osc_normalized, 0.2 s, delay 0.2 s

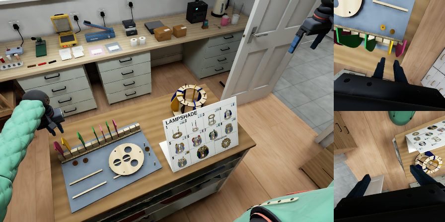R 630 -390 537, 0 0 -100, 0 100 0, 110. L 744 714 205, 0 0 -100, -19 98 0, 24. Base. Camera 107 410 970, 61 -22 -76, -31 -95 3

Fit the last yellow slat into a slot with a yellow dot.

[-0.004, -0.001, 0.002, 0.000, 0.000, 0.000, -1.00, -0.003, -0.001, 0.003, 0.000, 0.000, 0.000, 0.56, 0.000, 0.000, 0.000]
